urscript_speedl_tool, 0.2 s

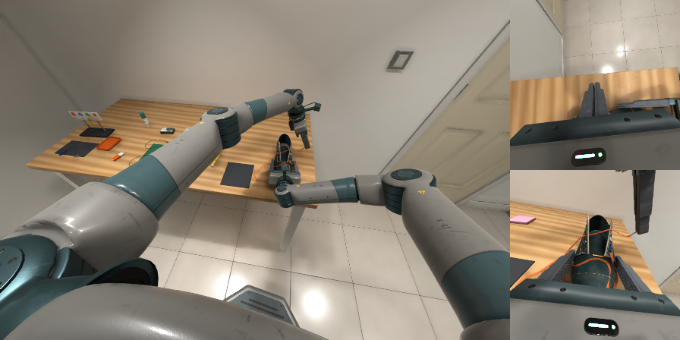R 141 614 587, 11 31 94, 99 0 -12, 97. L 256 548 644, 43 90 -2, -9 3 -100, 2. Camera 650, 0 75 66, 100 0 0

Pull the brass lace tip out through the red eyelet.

speedl(in_tool([0.000, 0.000, 0.000, 0.00, 0.00, 0.00]), a=5) # right
rq_move(78) # right
speedl(in_tool([-0.085, 0.009, 0.145, -0.09, 0.18, 0.03]), a=5) # left
rq_move(254) # left
